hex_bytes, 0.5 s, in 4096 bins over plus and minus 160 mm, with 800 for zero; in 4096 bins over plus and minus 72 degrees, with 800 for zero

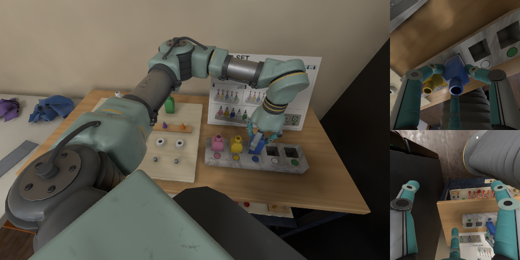R 394 281 -10, 0 100 0, -76 0 65, 142, tips 0 -82 147, 71 41 147, -71 41 147. L 216 442 338, 0 100 0, 99 0 -10, 44, tips 0 29 146, 27 -16 146, -26 -16 147. Base. Head 41 49. Camera 1403, 0 75 66, 100 0 0

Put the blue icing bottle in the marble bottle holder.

8008008008008008000008008008008008008008008008008047F88A4800800800CB9800800800800800800800800800800800800800800
